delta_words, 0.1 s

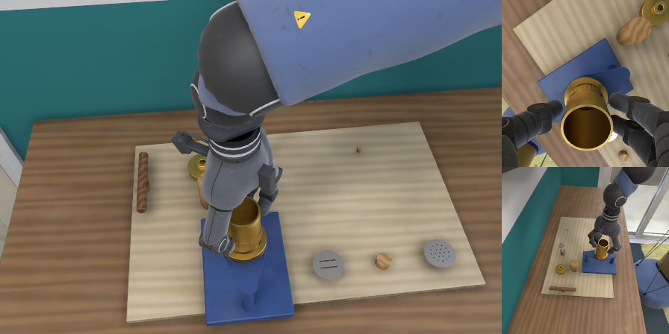R -22 601 343, 1 100 0, 49 0 87, 56, tips 0 -40 177, 15 39 178, -15 39 178. Camera 1551, -1 81 59, 100 1 0

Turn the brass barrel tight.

R right 0 ccw 21 close 10t500505500i500495500m500494500
